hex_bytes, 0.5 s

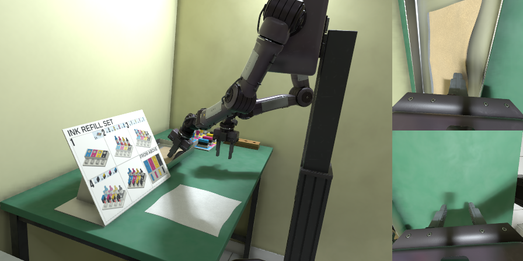R 169 438 1308, 1 100 0, 90 0 -43, 51. L -83 472 1345, -46 87 19, 81 50 -32, 0. Base. Camera 499, 2 25 97, 100 -9 0

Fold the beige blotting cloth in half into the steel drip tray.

8008008008008008008A77FE8527D8800800800FB9800800800
